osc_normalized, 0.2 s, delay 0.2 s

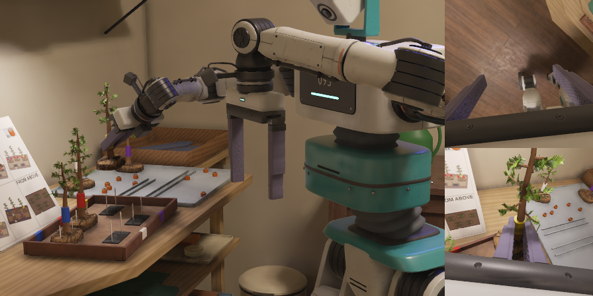R 456 -521 190, 28 -77 -57, -94 -34 0, 14. L 409 166 231, 0 0 -100, 0 -100 0, 128. Base. Camera 1029 1283 559, -44 -88 -20, -89 45 -2

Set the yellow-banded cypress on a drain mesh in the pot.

[-0.001, -0.001, -0.003, 0.000, 0.000, 0.000, 0.85, 0.000, 0.000, 0.000, 0.000, 0.000, 0.000, -1.00, 0.000, 0.000, 0.000]
